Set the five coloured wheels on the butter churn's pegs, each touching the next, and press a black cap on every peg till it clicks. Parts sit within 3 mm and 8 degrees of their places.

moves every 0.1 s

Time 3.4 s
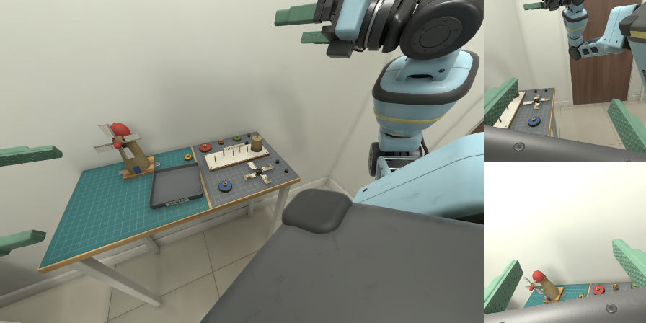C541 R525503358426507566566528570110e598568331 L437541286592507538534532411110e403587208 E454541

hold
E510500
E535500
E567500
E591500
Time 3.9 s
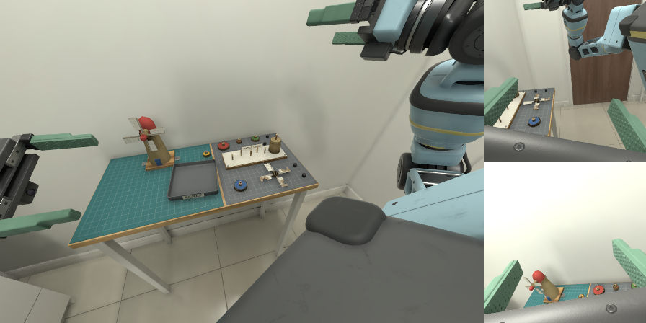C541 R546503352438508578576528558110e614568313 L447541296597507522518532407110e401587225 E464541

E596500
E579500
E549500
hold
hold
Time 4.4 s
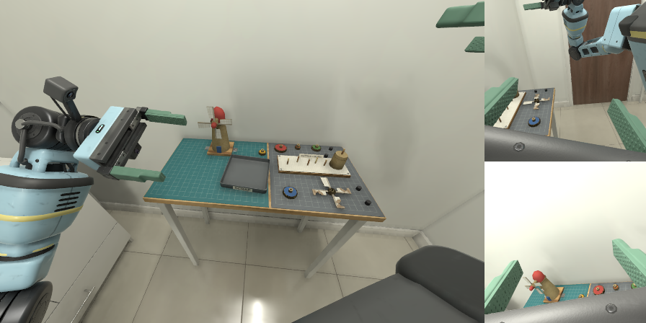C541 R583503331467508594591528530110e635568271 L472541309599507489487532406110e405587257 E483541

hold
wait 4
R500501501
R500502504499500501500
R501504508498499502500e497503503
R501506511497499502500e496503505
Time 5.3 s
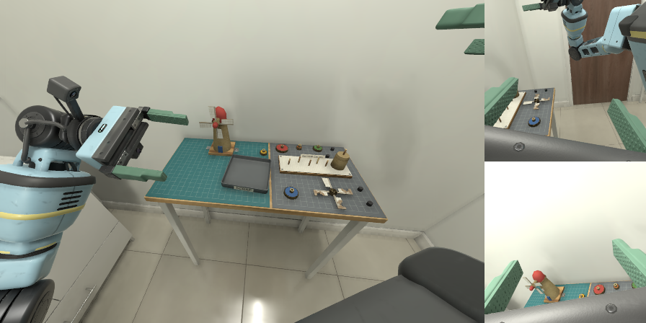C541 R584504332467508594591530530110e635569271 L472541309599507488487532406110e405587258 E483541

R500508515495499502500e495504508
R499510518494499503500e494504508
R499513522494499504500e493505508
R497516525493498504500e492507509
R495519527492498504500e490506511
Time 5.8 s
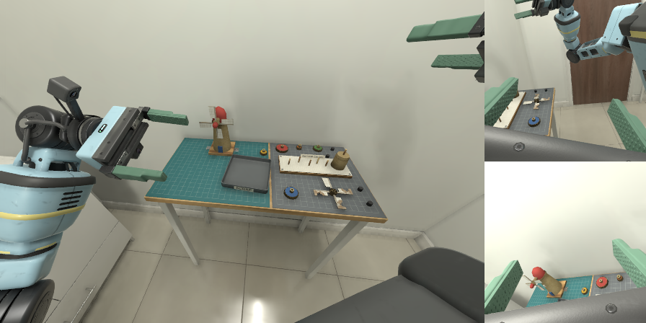C541 R583511343463517591588538528110e631571276 L472541309599507488487531406110e405587258 E483541

R492521529491498503500e489506513
R489525532490497503500e487506515
R486527534490497503500e486506515
R482530534490497502500e485506516
R478532533489496501500e483505517
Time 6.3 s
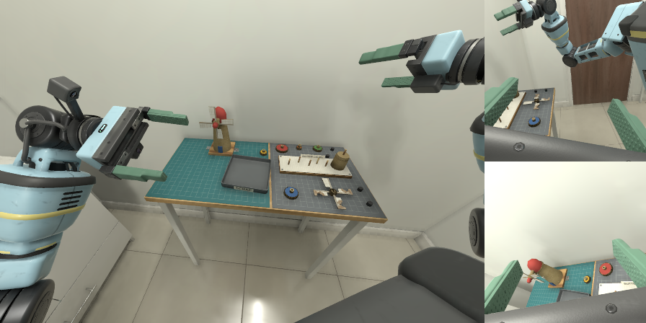C541 R576525360457531585584548525110e624574284 L472541309599507488487532406110e405587258 E483541

R474534533489496500500e482503518
R470536532489496499500e481501519
R467538530489496497500
R465538527489496496500
R463538525490496495500e479497518
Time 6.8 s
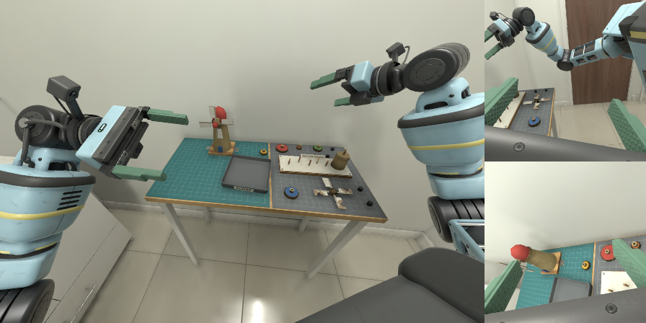C541 R559545377452550572584550521110e613575294 L472541309599507488487532406110e405586258 E483541

R463538522491496493500e480495517
R463537519491496492500e479494517
R464537517492496491500e478494517
R467535514493496490500e479493515
R470533512494497490500e480491514
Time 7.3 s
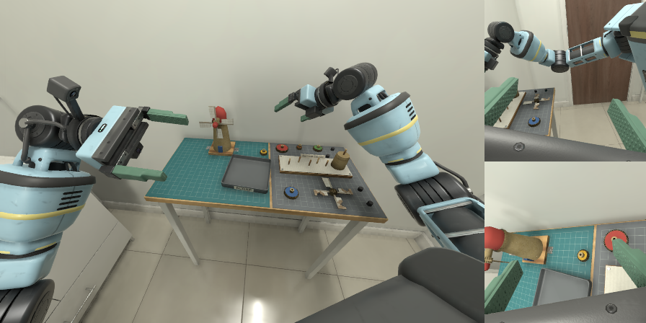C541 R541563387456566560589541520110e601572303 L472541309599507488487531406110e405586258 E483541

R473530510495497489500e480490513
R477528509496498488500e481490512
R481525508497498489500e483489511
R485522507498498489500e484490509
R488518507499499489500e485490508
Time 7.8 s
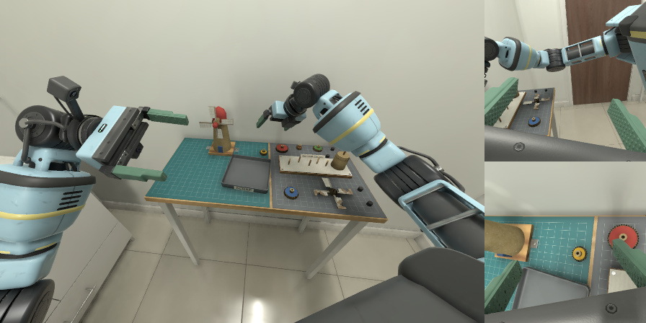C541 R528580392471580552595520522110e591566310 L472541309599507488487532406110e405586257 E483541

R491516506499499490500e487490507
R493514506499499491500e488491506
R496510506500500492500e489492505
R497508504500500493500e491493504
R498506503500500494500e493494503
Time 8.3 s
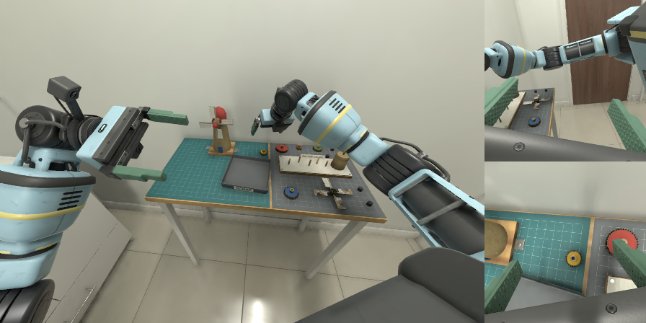C541 R524587395484584551597504523110e585561313 L472541309599507488487532406110e405587258 E483541

R500504503500500496500e495496502
R500502502500500498500e497498501
R500501501500500499500e499498501
hold
hold
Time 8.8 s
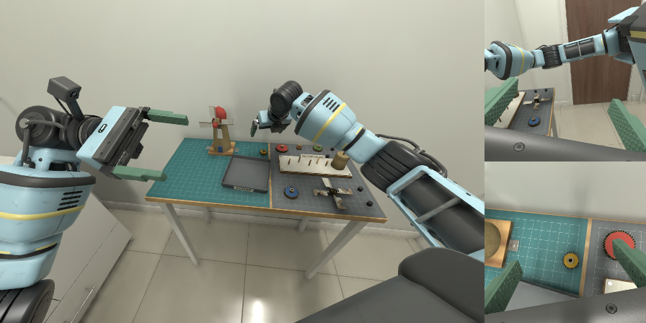C541 R524588396488585551597500523110e583560314 L472541309599507488487531406110e405587258 E483541

hold
hold
R499511500500500500460
R499521500500500500460
R500525500500500500460
R500521500501500500460
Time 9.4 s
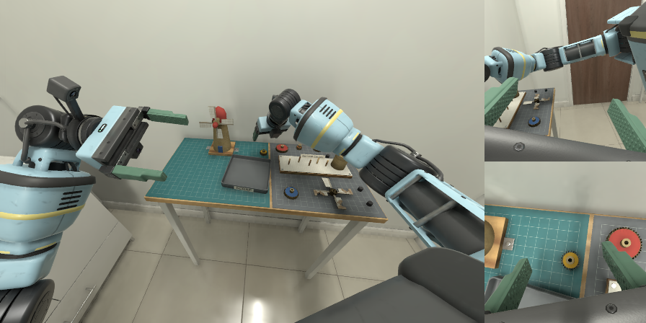C541 R524595396488585551597500523079e583563313 L472541309599507488487532406110e405586257 E483541

R500514499500500500460
R500504500500499500466
R500500500
hold
R500502500
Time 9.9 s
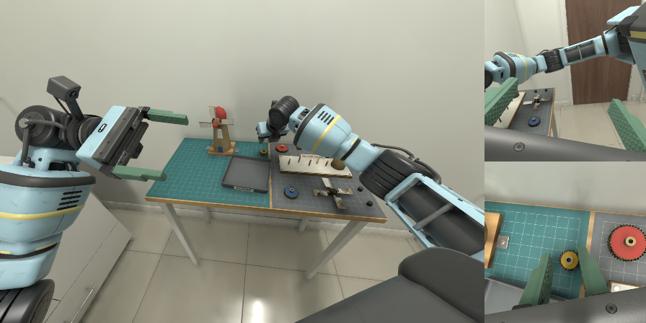C541 R524598396487585552597500524031e584565313 L472541309599507488487532406110e405586258 E483541

R500510501
R499519502500500500493
R499522502
R500521502500501500496
R500516501
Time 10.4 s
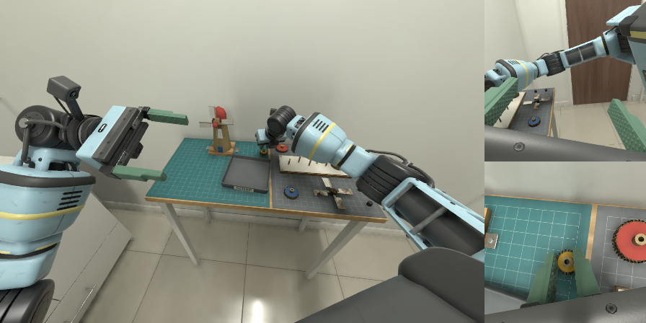C541 R524607397488585551597500524020e583568312 L472541309599507488487532406110e405586258 E483541

R500510500500500500500
hold
R500502500
hold
R500500500500500500490
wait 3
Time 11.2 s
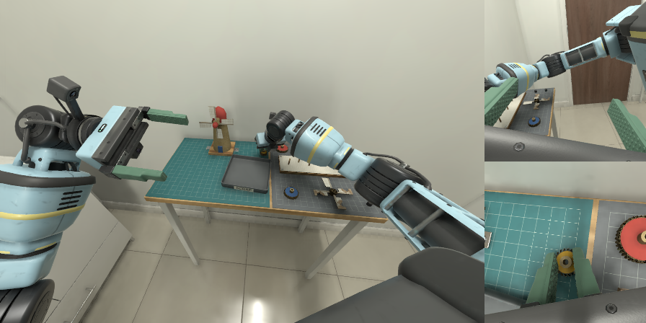C541 R524610397487585551597500524020e582570311 L472541309599507488487532406110e405586258 E483541

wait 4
R500500500500500500496
hold
hold
R501491500
R503481498500501500500
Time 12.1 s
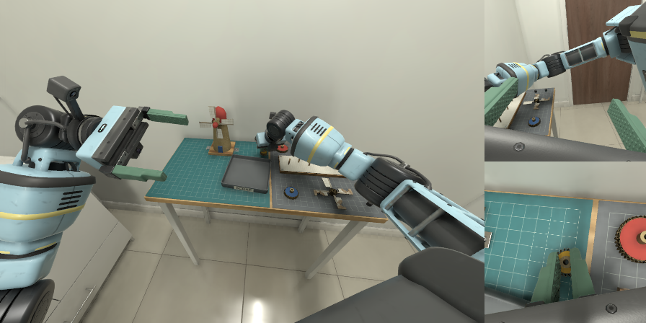C541 R524609397488585551597500524013e583569311 L472541309599507488487532406110e405586257 E483541

R512474493500503500500
R523473487500504500500
R532475483500504500500
R537480480500505500500
R539485479500506500500
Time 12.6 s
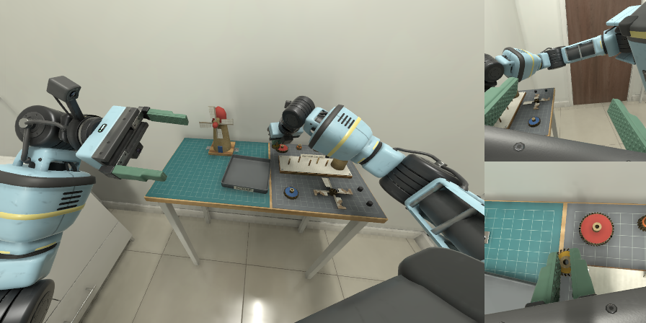C541 R537595390491584553599500516013e597565308 L472541309599507488487532406110e405586257 E483541

R540489478499505500500
R539495478499505500500
R536499480500505500500
R527505486499504500500
R517509492
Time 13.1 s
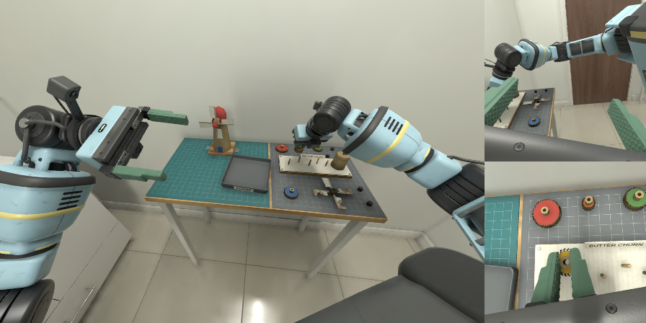C541 R555593380496584553600500508013e614563298 L472541309599507488487532406110e405586258 E483541

R507507496500501499500
hold
R500500500
hold
R500501500
R500506500
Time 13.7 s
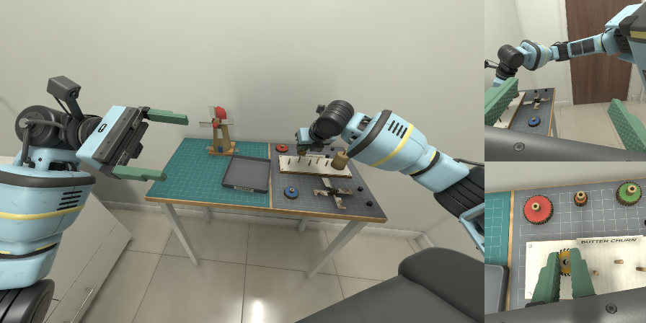C541 R558595378497585553600500506013e615563297 L472541309599507488487532406110e405586258 E483541

R500511500
R500511500
R499509500
R499511500
R500514500
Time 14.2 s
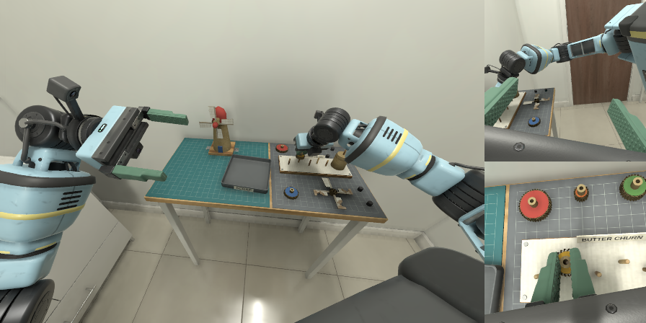C541 R558601378497585553600500506013e616565296 L472541309599507488487532406110e405586258 E483541

R501514500
R500512500
R500510500
R500506500
R500502500
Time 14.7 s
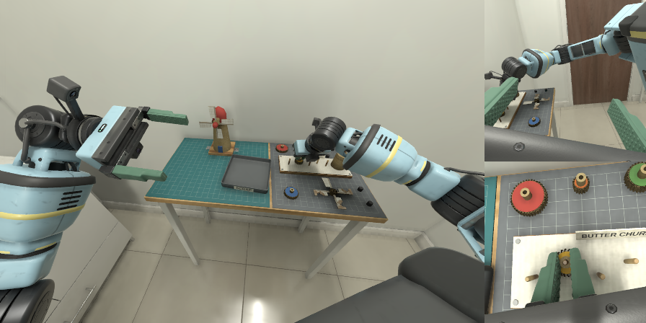C541 R558607378497585553600500506013e616567295 L472541309599507488487532406110e405586257 E483541

R500501500
hold
hold
R500501500500500500510
R500501500500500500507
hold
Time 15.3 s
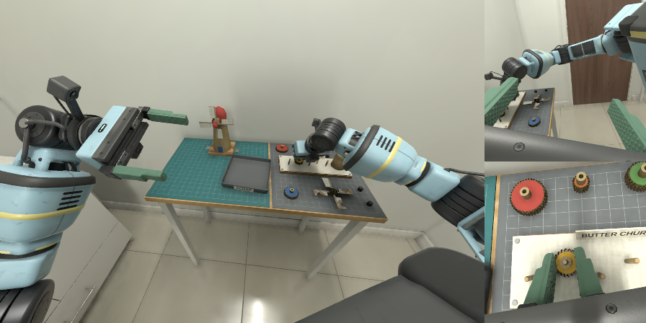C541 R558607378497585553600500506022e616567295 L472541309599507488487532406110e405586257 E483541

hold
R500494500
R500486500
R497480507
R491479520
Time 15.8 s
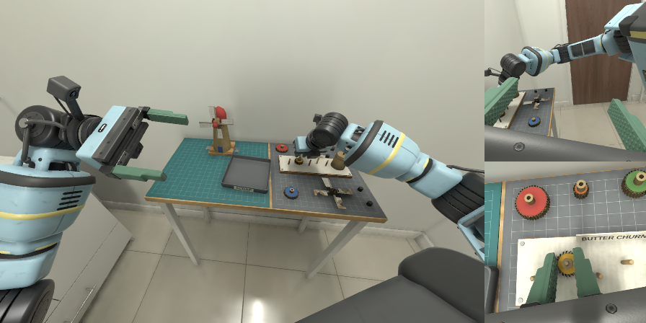C541 R558602379497584553600500506020e615566297 L472541309599507488487532406110e405586258 E483541

R485484532499500500505
R482492538
R482500540500500500505
R483506539
R486509532
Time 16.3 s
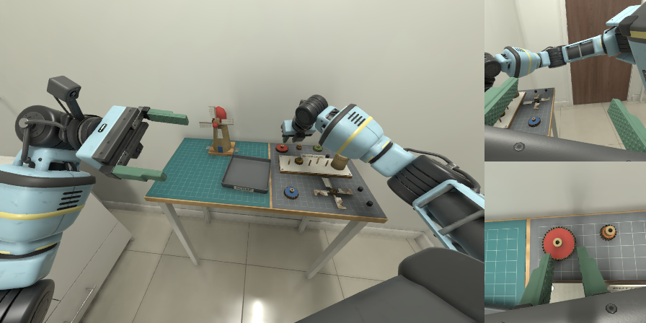C541 R550598397497585552600500506030e596565308 L472541309599507488487532406110e405586258 E483541

R491512521501500500500
R495510511
R499506504
hold
hold
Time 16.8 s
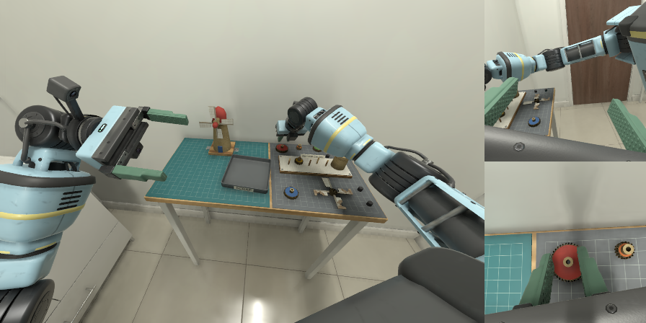C541 R546602405497585553600500506030e589565311 L472541309599507488487532406110e405586258 E483541

hold
R500507500
R500514500500500500494
R499516501
R500514501500500500492
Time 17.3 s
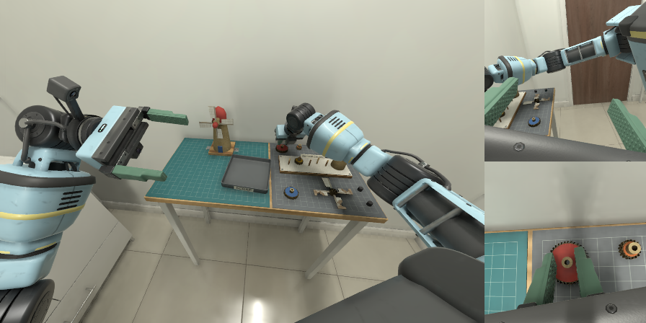C541 R546607405497585553600500506020e589567310 L472541309599507488487532406110e405586257 E483541

R500511500
R500507500
R500503500
hold
hold
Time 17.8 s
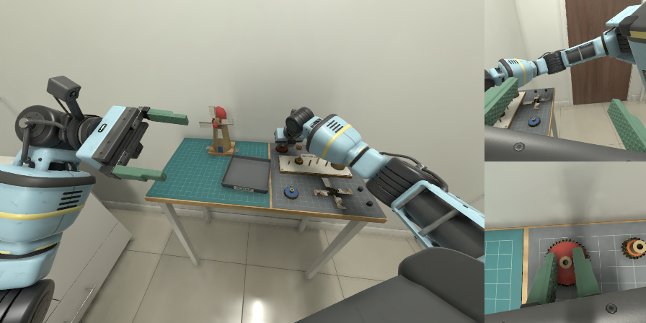C541 R546610405497585553600500506020e588569310 L472541309599507488487532406110e405586258 E483541

R500500500500500500490
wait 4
R500500500500500500496
hold
hold
R500491499
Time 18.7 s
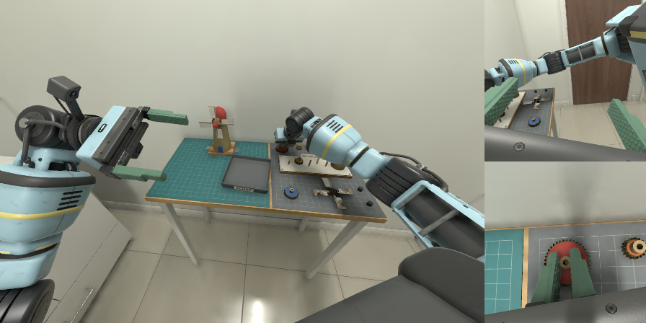C541 R546610405497585553600500506013e588569310 L472541309599507488487532406110e405586258 E483541

R500481496e507490501
R501475484
R501475471
R501477462
R501482458
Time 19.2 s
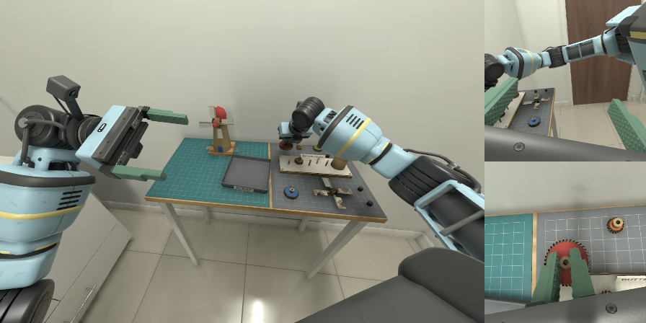C541 R546597392497584553600500506013e599565307 L472541309599507488487532406110e405586258 E483541

R502488457
R502492459
R501500469
R500506480
R500506491
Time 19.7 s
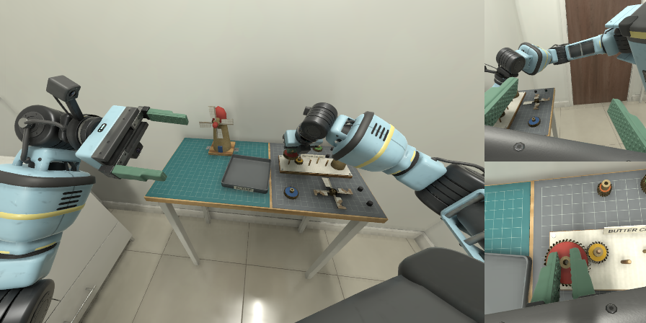C541 R547596375497585553600500506013e609565301 L472541309599507488487532406110e405586258 E483541

hold
R500500500
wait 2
R500504500
R499507500
R500509500
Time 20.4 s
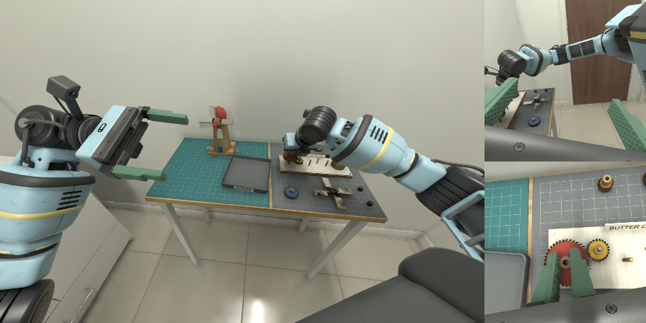C541 R547598375497585553600500506013e610566300 L472541309599507488487532406110e405586258 E483541

R500509500
R500511500
R500513500
R500513500
R500512500
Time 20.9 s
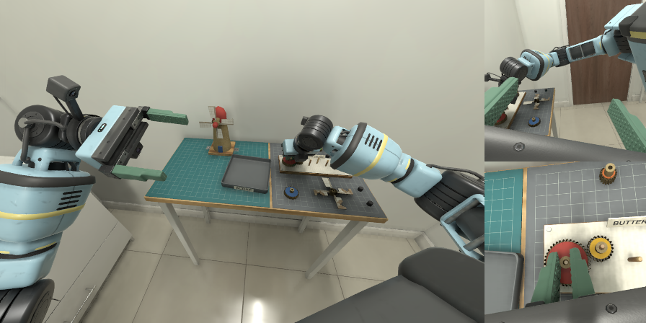C541 R547604375497585553600500506013e610568299 L472541309599507488487532406110e405586258 E483541

R500509500
R500506500
R500503500
hold
hold
R500501500500500500510
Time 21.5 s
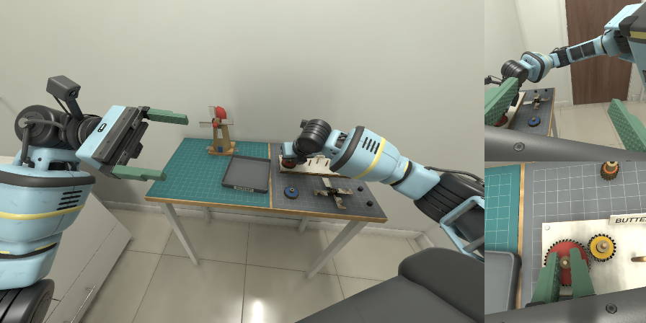C541 R547607375497585553600500506013e610569299 L472541309599507488487532406110e405586258 E483541

R500501500500500500507
hold
hold
R500494500
R500484499
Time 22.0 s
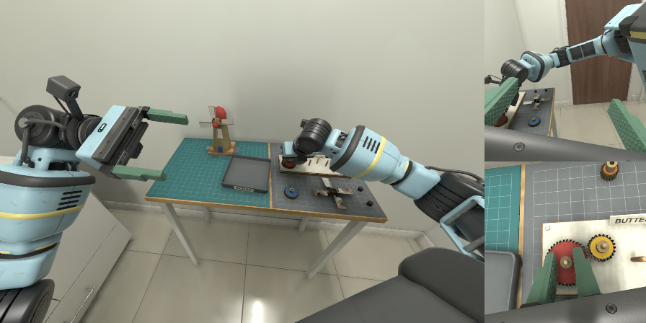C541 R547605375497585553600500506020e610569299 L472541309599507488487532406110e405586258 E483541

R499478489499498500500
R496478472498495500500
R494485458498493499505
R493493452497493499500
R493501451497493500508
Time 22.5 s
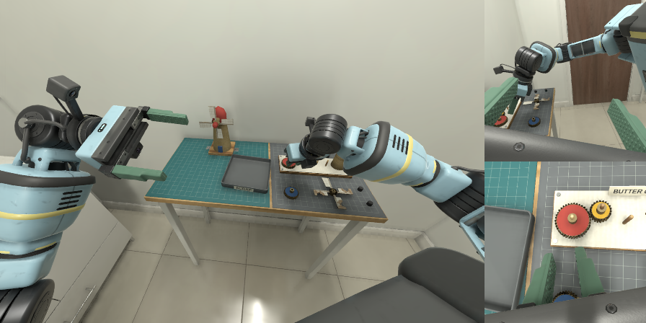C541 R544597356492587549599500517030e616565296 L472541309599507488487532406110e405586258 E483541

R493506452497493500500
R494510459497495499500
R496514472498497499500
R498513485499498500500
hold
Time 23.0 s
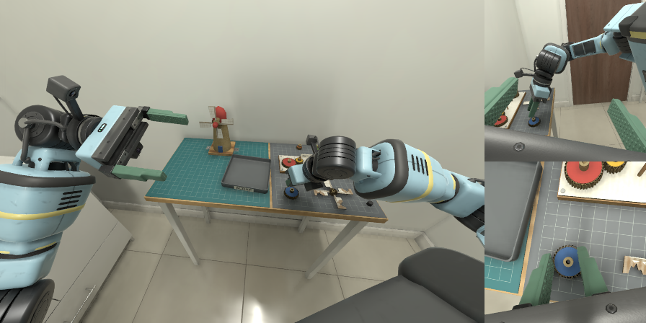C541 R542602340489588546597500524030e621566291 L472541309599507488487532406110e405586258 E483541

hold
R500500500499500500500
hold
hold
R500507500
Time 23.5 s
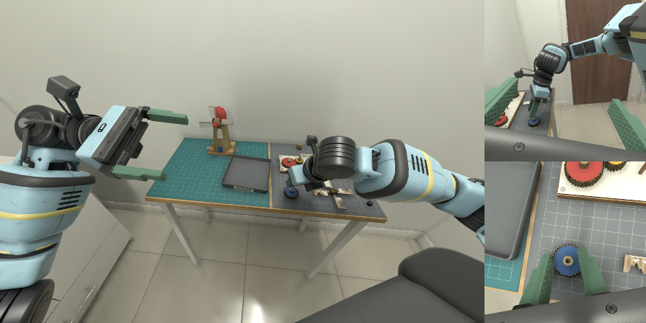C541 R542602340489588546597500524030e621566291 L472541309599507488487532406110e405586258 E483541

R500514500500500500494
R500516500
R500514500500500500493
R500510500
R500507500
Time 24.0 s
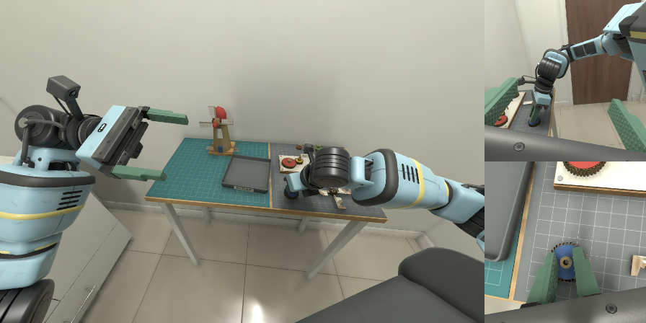C541 R542610340489588546597500524019e621568290 L472541309599507488487532406110e405586258 E483541

hold
hold
hold
R500500500500500500490
hold
hold
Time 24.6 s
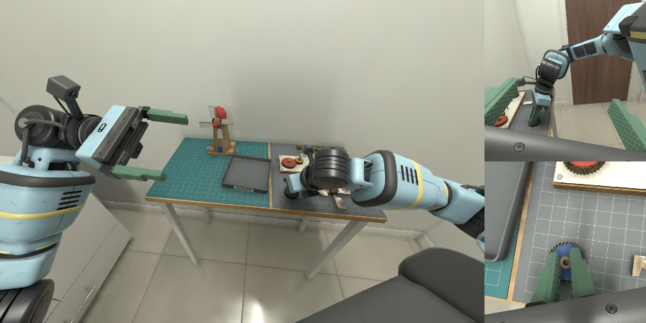C541 R542610340489588546597500524013e621569290 L472541309599507488487532406110e405586258 E483541

hold
R500500500500500500496
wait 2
R500491501
R502481503500501500500
R510474512500503500500e503485503
R518472523500504500500
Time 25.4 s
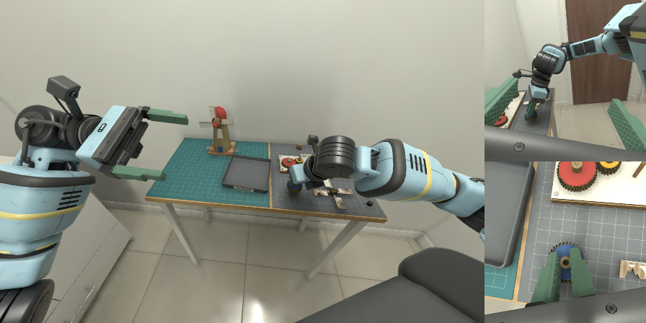C541 R545602344491588546598500521013e622566291 L472541309599507488487532406110e405586258 E483541

R524476531500505500500
R526482535500505500500
R528486537501505500500
R529490537501505500500
R528494537501506500500
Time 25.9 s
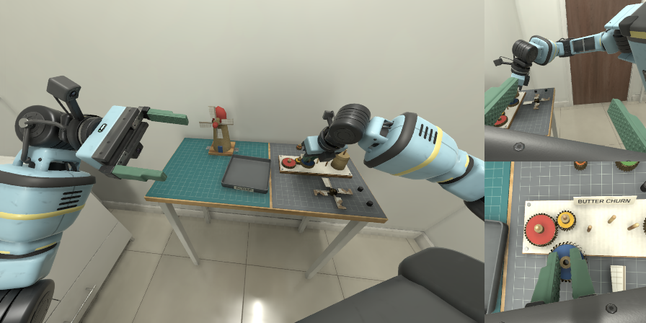C541 R559594361494588547599500512013e623560291 L472541309599507488487532406110e405586258 E483541

R526499534500505500500
R519506525500504500500
R512509516
R505507507
R502503502
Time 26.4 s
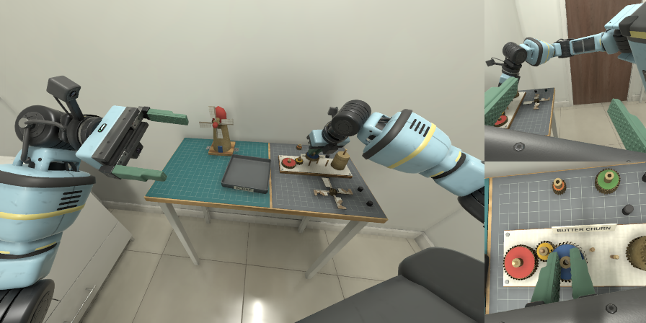C541 R567596373497588547600500507013e622561292 L472541309599507488487532406110e405586258 E483541

hold
hold
R500504499
R500507499
R500508500
